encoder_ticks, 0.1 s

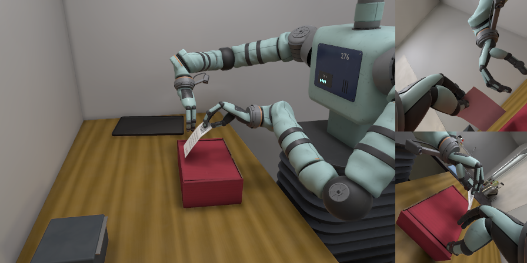R joints 63 52 -52 95 120 -78 -17, 485 -112 139, 0 1 -100, 8 100 1, 40, tips 13 13 105, 18 65 105, 4 66 105. L joints 38 20 -63 121 100 101 -142, 455 -6 182, 82 -5 -57, -56 5 -82, 0, tips 12 -35 103, 17 -42 105, 3 -43 104. Torso joints 290. Base. Camera 620 700 481, -18 -90 -40, -98 19 0
2760,2637,1461,3129,3412,1166,1860,40,13,13,105,18,65,105,4,66,105,2485,2276,1326,3424,3189,3192,437,0,12,-35,103,17,-42,105,3,-43,104,290,0,0,2048

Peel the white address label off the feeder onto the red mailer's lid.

2759,2638,1461,3129,3412,1166,1860,40,13,13,104,18,65,105,4,66,105,2486,2277,1326,3424,3191,3190,440,0,14,-54,94,16,-26,96,4,-35,100,290,0,0,2048
